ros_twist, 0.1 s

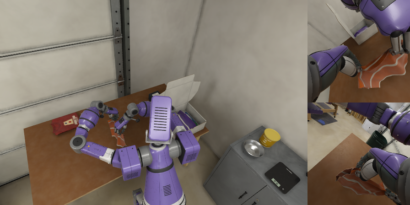R 358 178 257, 0 0 -100, -20 98 0, 0, tips 16 43 122, 22 58 125, 4 57 124, -13 53 122. L 497 207 257, 0 0 -100, -19 98 0, 0, tips 16 -49 121, 19 -58 125, 4 -51 123, -13 -51 121. Base. Camera -457 291 1390, 66 -28 -70, -32 -94 8

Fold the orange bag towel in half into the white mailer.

right_twist: {linear: {x: 0.000, y: 0.000, z: 0.000}, angular: {x: 0.00, y: 0.00, z: 0.00}}
right_gripper: {position: 0.000}
right_thumb: {thumb_x: 0.000, thumb_y: 0.000, thumb_z: 0.000}
right_index: {index_x: 0.000, index_y: 0.000, index_z: 0.000}
right_middle: {middle_x: 0.000, middle_y: 0.000, middle_z: 0.000}
right_ring: {ring_x: 0.000, ring_y: 0.000, ring_z: 0.000}
left_twist: {linear: {x: 0.000, y: 0.000, z: 0.000}, angular: {x: 0.00, y: 0.00, z: 0.00}}
left_gripper: {position: 0.000}
left_thumb: {thumb_x: 0.000, thumb_y: 0.000, thumb_z: 0.000}
left_index: {index_x: 0.000, index_y: 0.000, index_z: 0.000}
left_middle: {middle_x: 0.000, middle_y: 0.000, middle_z: 0.000}
left_ring: {ring_x: 0.000, ring_y: 0.000, ring_z: 0.000}
cmd_vel: {linear: {x: -0.029, y: -0.167}, angular: {z: 0.00}}
